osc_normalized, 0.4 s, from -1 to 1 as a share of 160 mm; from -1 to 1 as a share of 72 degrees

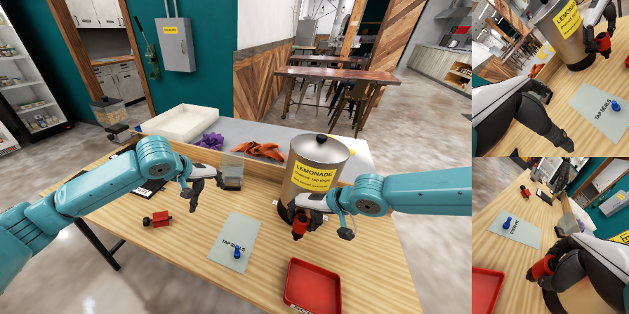R 508 -102 936, 1 0 -100, 57 82 1, 35, tips 14 22 124, 24 72 125, 6 72 125. L 489 183 1005, 0 0 -100, -91 42 0, 96, tips 15 12 123, 24 -105 124, 6 -106 125. Base. Camera 144 19 1412, 80 18 -58, 22 -98 0

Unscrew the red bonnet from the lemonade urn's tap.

[0.002, 0.002, 0.001, -0.001, -0.001, 0.216, 0.58, 0.000, 0.000, 0.000, 0.000, 0.000, 0.000, 0.000, 0.000, 0.000, 0.000, 0.000, 0.000, 0.000, 0.000, 0.000, -1.00, 0.000, 0.000, 0.000, 0.000, 0.000, 0.000, 0.000, 0.000, 0.000, 0.000, 0.000, 0.000]
